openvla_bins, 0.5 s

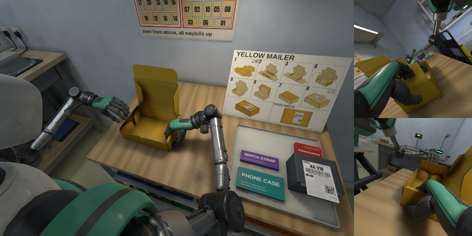R -28 107 703, -36 82 45, -91 -41 2, 4, tips 18 33 123, 22 54 125, 4 50 126, -12 49 122, -28 74 109. L -256 2 737, 65 64 41, -68 25 69, 56, tips 15 -10 125, 21 -79 125, 4 -83 125, -12 -84 122, -27 -86 109. Base. Camera 1392, -9 -67 -73

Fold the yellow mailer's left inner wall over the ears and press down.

128 128 128 128 128 128 0 128 128 128 128 128 128 128 128 128 128 128 128 128 128 128 142 147 147 127 129 126 125 128 124 127 128 130 128 128 130 128 128 132 128 128 131 128 128 128 128
